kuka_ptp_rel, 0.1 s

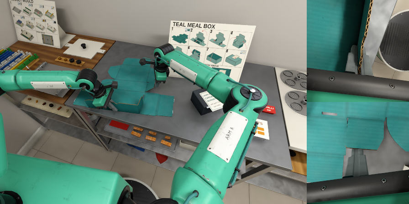R joints 86 33 -90 84 -87 79 -55, 666 -137 908, 1 18 -98, 96 26 5, 0. L joints 83 38 -93 116 -94 66 -13, 495 52 886, 1 -34 -94, -100 0 -1, 3. Torso joints 592. Base. Camera 103 -235 1521, 58 13 -80, 17 -99 -3

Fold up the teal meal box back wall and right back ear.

R: PTP_REL {A1 -1.35, A2 0.98, A3 1.62, A4 0.49, A5 1.67, A6 -2.67, A7 2.21}
R: GRIP(0.2)
L: GRIP(0.0)
